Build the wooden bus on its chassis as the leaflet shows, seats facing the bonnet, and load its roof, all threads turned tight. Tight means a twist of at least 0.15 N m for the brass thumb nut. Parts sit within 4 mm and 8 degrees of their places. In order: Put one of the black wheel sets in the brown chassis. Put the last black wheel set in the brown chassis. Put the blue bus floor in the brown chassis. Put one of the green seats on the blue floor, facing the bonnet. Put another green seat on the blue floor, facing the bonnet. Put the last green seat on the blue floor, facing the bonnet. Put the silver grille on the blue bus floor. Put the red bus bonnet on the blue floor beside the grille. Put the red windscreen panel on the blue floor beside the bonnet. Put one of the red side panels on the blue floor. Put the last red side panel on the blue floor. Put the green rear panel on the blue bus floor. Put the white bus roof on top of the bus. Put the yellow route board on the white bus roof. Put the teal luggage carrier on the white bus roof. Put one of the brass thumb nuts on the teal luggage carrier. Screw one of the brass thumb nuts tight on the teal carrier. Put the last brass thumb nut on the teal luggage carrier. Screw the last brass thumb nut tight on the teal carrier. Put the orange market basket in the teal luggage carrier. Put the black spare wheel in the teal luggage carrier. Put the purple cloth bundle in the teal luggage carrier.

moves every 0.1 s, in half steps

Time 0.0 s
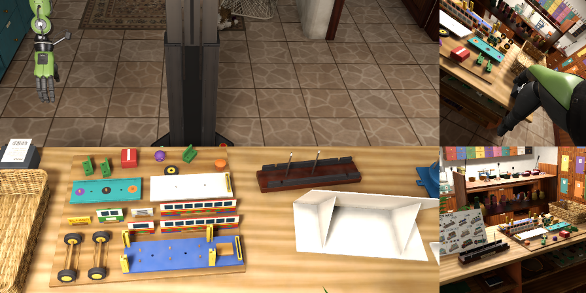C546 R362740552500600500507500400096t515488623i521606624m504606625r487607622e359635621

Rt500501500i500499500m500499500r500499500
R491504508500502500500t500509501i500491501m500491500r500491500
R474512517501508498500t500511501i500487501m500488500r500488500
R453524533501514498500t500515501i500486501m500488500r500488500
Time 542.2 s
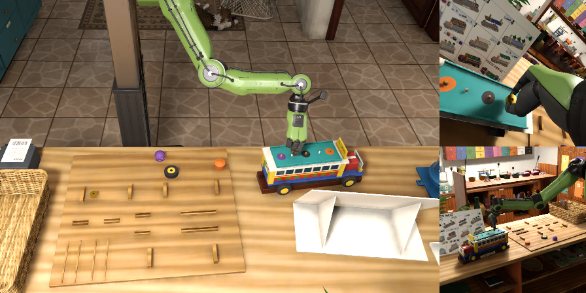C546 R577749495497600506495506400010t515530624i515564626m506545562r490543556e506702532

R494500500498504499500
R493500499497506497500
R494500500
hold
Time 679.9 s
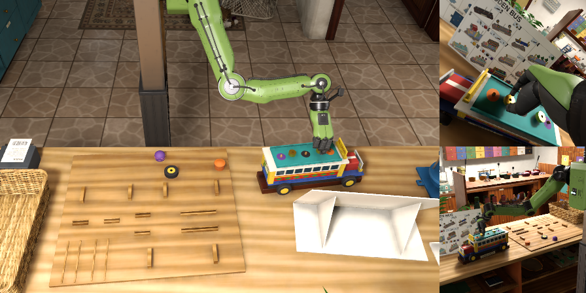C546 R600751499500600499511499401009t513530625i517565625m506544570r490542562e523712529

Rt503500500i498501500
Rt502497500i499504500
Rt501497500i500504500
Rt496498500i504502500
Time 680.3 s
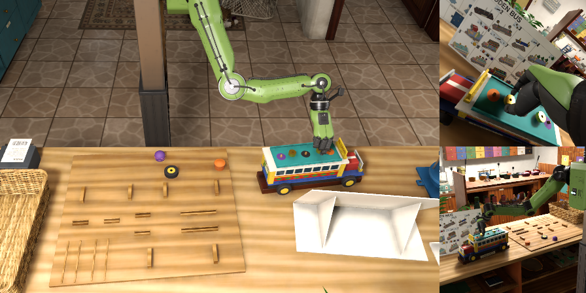C546 R600751500500600499511499401014t515527625i516569625m506544570r490542562e523712529

Rt490501500i510499500
Rt486505500i514495500
Rt488507499i512494499
Rt496509499i505492499
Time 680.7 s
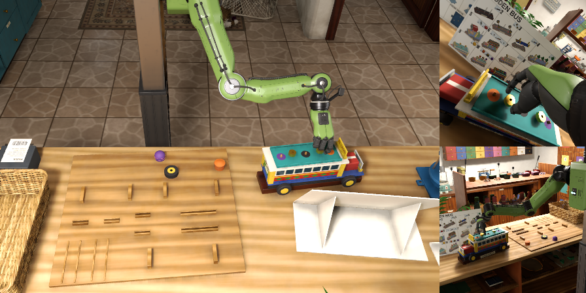C546 R600751500500600499511499401007t501532625i531564625m506544570r490542562e523712529

Rt504511499i497490498
Rt509513499i493487497
Rt511509500i494491498
Rt511508499
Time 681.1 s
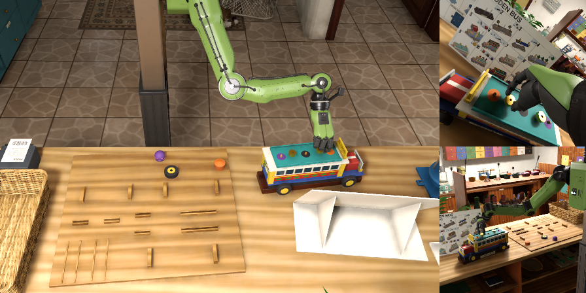C546 R600751500500600499511499401001t502536625i528560625m506544570r490542562e523712529

Rt512508499i495491497
Rt511509497i494491496
Rt511510497i494491496
Rt511511496i494490496
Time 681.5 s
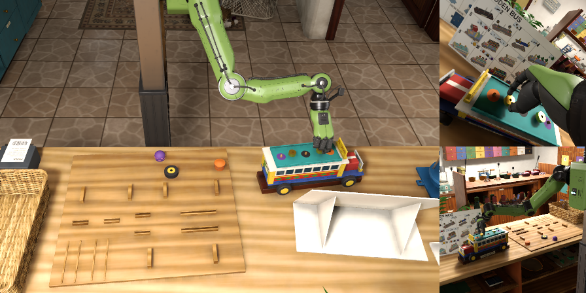C546 R600751500500600499511499401006t508532625i523563625m506544570r490542562e523712529

Rt511512496i495489496
Rt510513496i495489496
hold
Rt503500500i497501500
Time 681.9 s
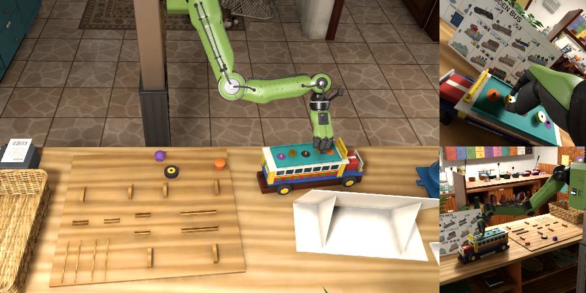C546 R600751500500600499511499401009t516531625i516565625m506544570r490542562e523712529

Rt501497499i499504500
Rt500496499i499505500
Rt497497500i502503500
Rt492499500i508500500
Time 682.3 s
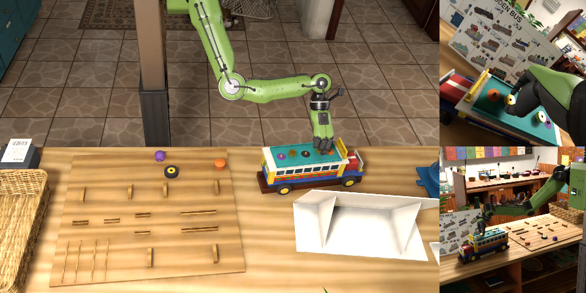C546 R600751500500600499511499401015t514527625i516569625m506544570r490542562e523712529

Rt487504500i513496500
Rt486507500i513494500
Rt492508500i507493500
Rt501510499i500491498
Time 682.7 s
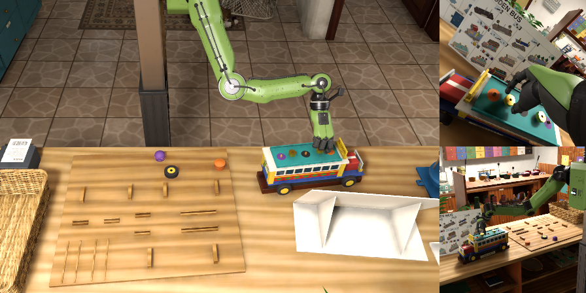C546 R600751500500600499511499401007t500532625i530564625m506544570r490542562e523712529

Rt509513498i495488497
Rt510512498i493488496
Rt511507499i495492497
Ri495492497
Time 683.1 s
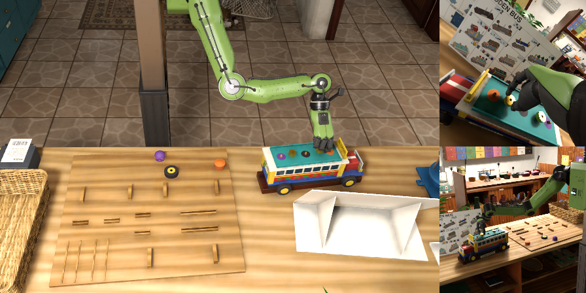C546 R600751500500600499511499401001t503536625i527560625m506544570r490542562e523712529

Rt511508499i495492497
Rt511509498
Rt511509497i494491496
Rt512510496
